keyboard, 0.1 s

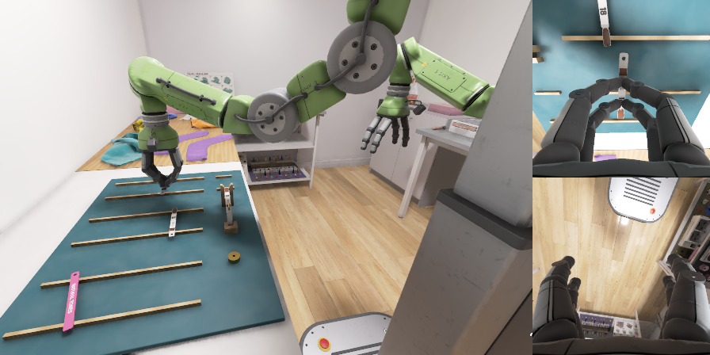R 386 234 738, 0 100 0, -89 0 -46, 126, tips 18 -74 147, 18 74 147, -18 74 147, -18 -74 147. L -267 296 583, -1 100 0, -98 -1 -19, 0, tips 18 6 145, 18 -6 145, -18 -7 146, -18 8 147. Base. Camera 370, 1 44 90, 100 -2 0

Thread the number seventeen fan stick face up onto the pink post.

R> a1 L> d21 r4 s9 q1
